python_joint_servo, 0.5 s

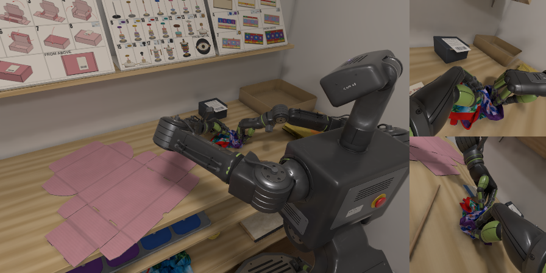R joints 61 34 -67 105 49 -54 25, 524 -17 778, 16 16 -97, 70 67 23, 0, tips 16 37 125, 23 49 125, 2 48 126, -13 47 122, -27 49 109. L joints 96 32 -125 75 11 28 146, 569 34 803, -31 -76 -57, -93 38 0, 0, tips 16 -41 123, 24 -52 126, 6 -49 123, -9 -37 59, -21 -38 54. Torso joints 264. Base. Camera -291 546 1466, 75 -34 -57, -40 -91 2
right.servo_j([1.064, 0.593, -1.170, 1.831, 0.856, -0.942, 0.434])
right.gripper.move(0.000)
right.move_thumb(0.016, 0.037, 0.125)
right.move_index(0.023, 0.049, 0.125)
right.move_middle(0.002, 0.048, 0.126)
right.move_ring(-0.013, 0.047, 0.122)
right.move_little(-0.027, 0.049, 0.109)
left.servo_j([1.677, 0.558, -2.178, 1.313, 0.185, 0.489, 2.545])
left.gripper.move(0.000)
left.move_thumb(0.016, -0.041, 0.123)
left.move_index(0.024, -0.052, 0.126)
left.move_middle(0.006, -0.049, 0.123)
left.move_ring(-0.009, -0.037, 0.059)
left.move_little(-0.021, -0.038, 0.054)
torso.move(0.264)
base.move(0.000, 0.000, 0.000)

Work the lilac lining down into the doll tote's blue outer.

right.servo_j([1.033, 0.618, -1.129, 1.888, 0.790, -0.876, 0.471])
right.move_thumb(0.018, 0.070, 0.111)
right.move_index(0.019, 0.033, 0.118)
right.move_middle(0.004, 0.040, 0.121)
left.move_thumb(0.021, -0.081, 0.099)
left.move_index(0.017, -0.029, 0.114)
left.move_middle(0.004, -0.032, 0.113)
left.move_ring(-0.010, -0.038, 0.058)
left.move_little(-0.020, -0.038, 0.054)
